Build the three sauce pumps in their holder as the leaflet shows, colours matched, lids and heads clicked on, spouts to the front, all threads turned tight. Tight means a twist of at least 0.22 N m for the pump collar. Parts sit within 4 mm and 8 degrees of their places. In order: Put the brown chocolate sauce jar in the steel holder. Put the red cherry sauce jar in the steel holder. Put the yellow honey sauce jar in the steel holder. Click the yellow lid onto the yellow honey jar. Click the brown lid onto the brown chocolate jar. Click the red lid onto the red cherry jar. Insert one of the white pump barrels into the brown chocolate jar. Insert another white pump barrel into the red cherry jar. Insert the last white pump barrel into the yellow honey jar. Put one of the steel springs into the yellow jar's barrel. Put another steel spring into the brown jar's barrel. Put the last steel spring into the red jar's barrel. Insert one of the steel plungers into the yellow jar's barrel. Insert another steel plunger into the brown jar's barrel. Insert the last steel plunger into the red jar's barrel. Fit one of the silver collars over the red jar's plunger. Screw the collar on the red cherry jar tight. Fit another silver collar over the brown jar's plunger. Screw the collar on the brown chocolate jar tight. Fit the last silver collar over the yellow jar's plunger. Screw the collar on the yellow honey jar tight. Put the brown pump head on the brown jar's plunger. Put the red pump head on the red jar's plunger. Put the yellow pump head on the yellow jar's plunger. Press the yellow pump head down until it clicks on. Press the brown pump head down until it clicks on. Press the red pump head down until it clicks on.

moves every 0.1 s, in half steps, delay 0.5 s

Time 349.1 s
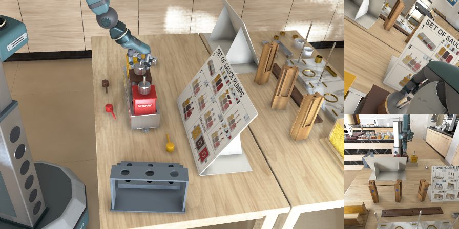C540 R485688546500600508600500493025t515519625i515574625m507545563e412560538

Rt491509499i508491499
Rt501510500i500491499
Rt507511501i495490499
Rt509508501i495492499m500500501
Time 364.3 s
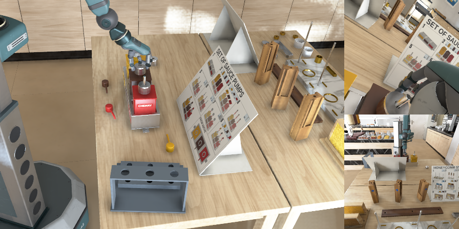C540 R485689546501600508600500493023t506520625i522572625m506545570e412561538

Rt489500500i511500500
Rt482505500i517495500
Rt482509500i517492500
Rt490510499i511491499
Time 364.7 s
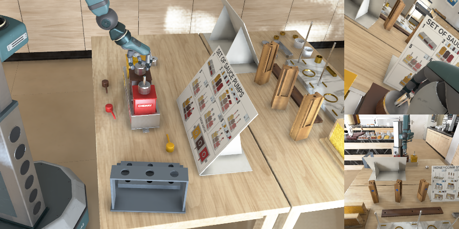C540 R485689546501600508600500493027t514518624i514574625m506545570e412561538

Rt499511500i502491499
Rt506511500i496490499
Rt507510500i493490498
Rt508505501i494492499
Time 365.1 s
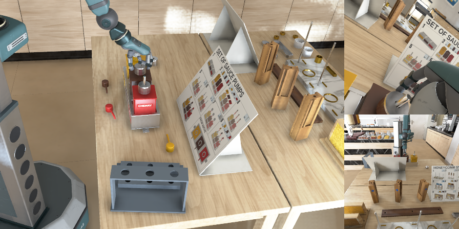C540 R485689546501600508600500493029t503516625i525576625m506545570e412561538

Rt509504500i494493498
Rt510503500i493494498
Rt511503499i491494498
Rt512504499i490495498
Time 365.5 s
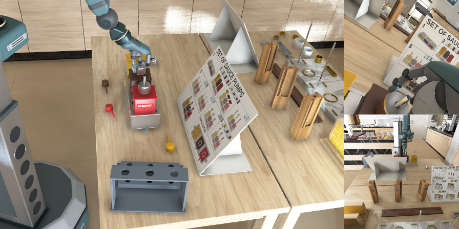C540 R485689546501600508600500493013t495528625i535567625m506545570e412561538

R499500498t513505499i490494498
Rt513507499i491493498
Rt512508499i493492499
hold
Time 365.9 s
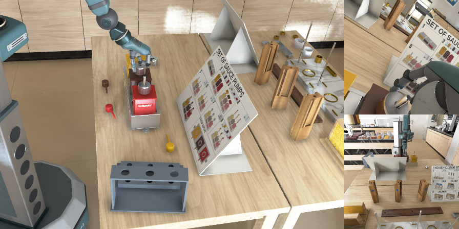C540 R486689546501600508600500493015t498526625i532568625m506545570e412561538

Rt504499499i498502500
Rt502496499i499505500
Rt499496500i501505500
Rt492498500i507502500
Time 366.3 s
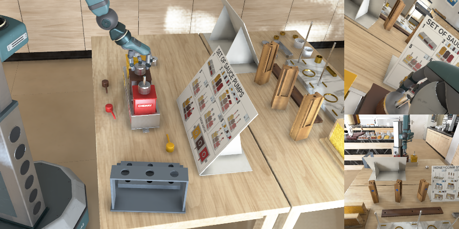C540 R485689546501600508600500493023t508520625i520572625m506545570e412561538

R500500500t484503500i515497500
Rt481508500i518493500
Rt487510500i514491500
Rt495510500i505491500
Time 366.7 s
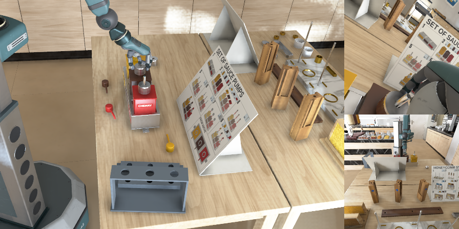C540 R485689546501600508600500493027t514517624i515575625m506545570e412561538

Rt503511500i497490499
Rt507511500i494490498
Rt508506501i494492498
Rt508505500i494493498
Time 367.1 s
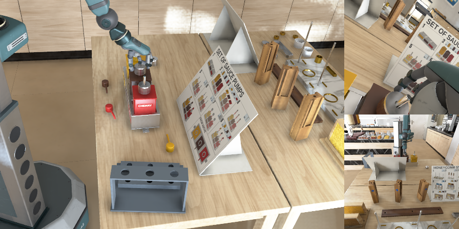C540 R485689546501600508600500493027t499518625i529574625m506545570e412561538

Rt509504500i493494498
Rt511504500i492495498
Rt512504499i491495498
Rt513505499i491494498
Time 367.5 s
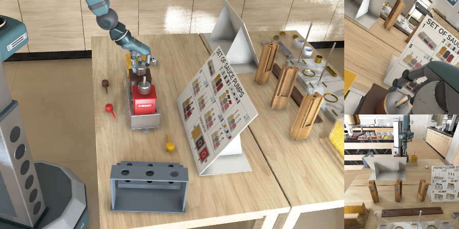C540 R485689546501600508600500493012t495528624i534567625m506545570e412561538

Rt513506499i491493498
Rt512507498i492493498
Rt510509498i494492498
Rt505499500i496502500
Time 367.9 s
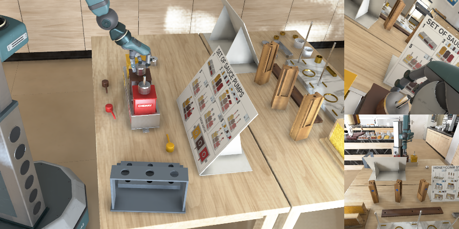C540 R485689546501600508600500493017t499525625i530569625m506545570e412561538

Rt503497500i499505500
Rt501496500i500506500
R500500500t496497500i505503500
Rt487501500i512499500
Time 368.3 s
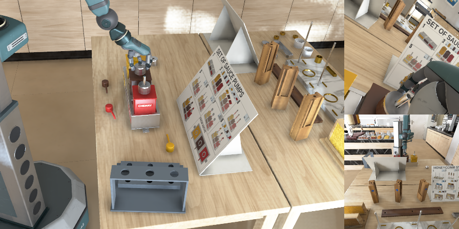C540 R485689546501600508600500493024t510520625i518572625m506545570e412561538

Rt482506500i518494500
Rt483509499i517492500
Rt491509499i508491500
Rt500510500i500491499
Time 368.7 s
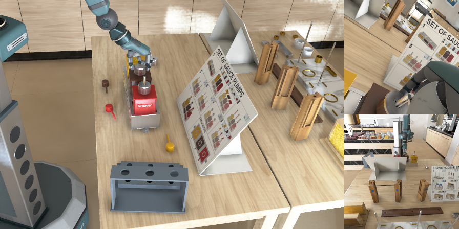C540 R485689546501600508600500493029t514517625i515577625m506545570e412561538

Rt506511501i494490499
Rt509508501i494491499
Ri494493499
Rt509504500i494493498
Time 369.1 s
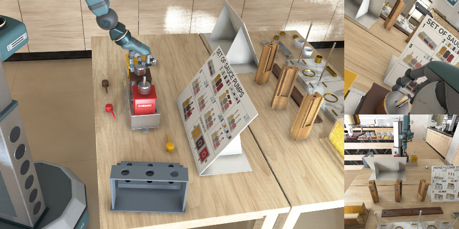C540 R485689546501600508600500493024t497520625i533573625m506545570e412561538

Rt510504500i493494498
Rt511504499i491495498
Rt512504499i490495498
Rt513505499i490494498
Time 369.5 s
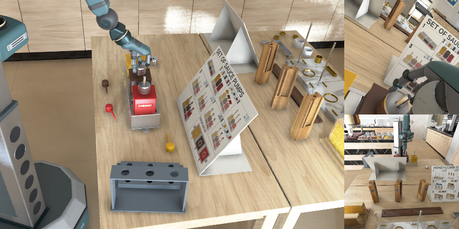C540 R485689546501600508600500493013t496528625i534567626m506545570e412561538

Rt513507498i492493498
Rt512509498i494492498
Rt506500500i495501500
Rt503498500i497503500
